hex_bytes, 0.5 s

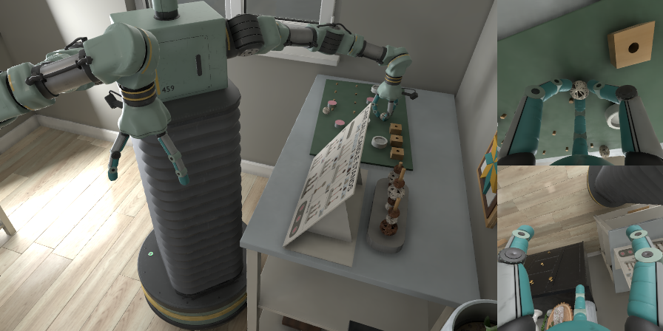R -195 486 584, 0 100 0, 91 0 42, 142, tips 0 -82 147, 71 41 147, -71 41 147. L 545 826 1291, 0 100 0, -2 0 -100, 25, tips 0 21 146, 20 -11 146, -16 -9 146. Base. Camera 857, 0 65 76, 100 0 0

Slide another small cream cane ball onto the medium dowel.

800800800800800800000800800800800800800800800800782A4E4F38037E47E1ED3800800800800800800800800800800800800
